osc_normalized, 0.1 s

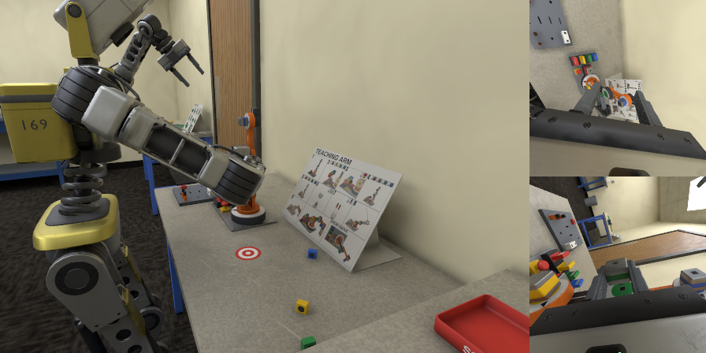R 425 149 995, 0 100 0, 0 0 100, 35. L 343 311 1264, 64 0 -77, 72 -33 61, 60. Base. Camera 114 -858 1242, 38 88 -29, 92 -40 -1

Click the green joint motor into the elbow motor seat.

[0.016, 0.002, 0.004, 0.000, 0.000, 0.000, 0.55, 0.000, 0.000, 0.000, 0.000, 0.000, 0.000, -0.09, 0.000, 0.000, 0.000]
